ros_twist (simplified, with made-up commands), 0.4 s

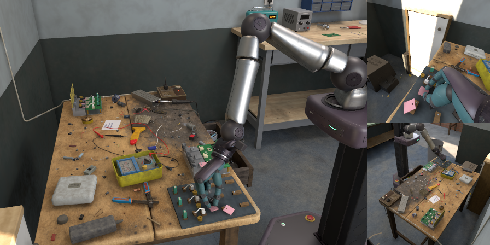R 586 133 31, -2 46 -89, 100 9 2, 1, tips 15 34 124, 16 56 126, 7 45 65, -10 42 58, -22 42 53. Base. Camera 860 867 714, -22 -86 -46, -97 25 -1

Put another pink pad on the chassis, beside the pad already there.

twist: {linear: {x: -0.008, y: -0.064, z: 0.112}, angular: {x: -0.06, y: -0.01, z: 0.38}}
gripper: {position: 0.000}
thumb: {thumb_x: 0.000, thumb_y: 0.000, thumb_z: 0.000}
index: {index_x: 0.000, index_y: 0.000, index_z: 0.000}
middle: {middle_x: 0.000, middle_y: 0.000, middle_z: 0.000}
ring: {ring_x: 0.000, ring_y: 0.000, ring_z: 0.000}
little: {little_x: 0.000, little_y: 0.000, little_z: 0.000}
cmd_vel: {linear: {x: 0.000, y: 0.000}, angular: {z: 0.000}}
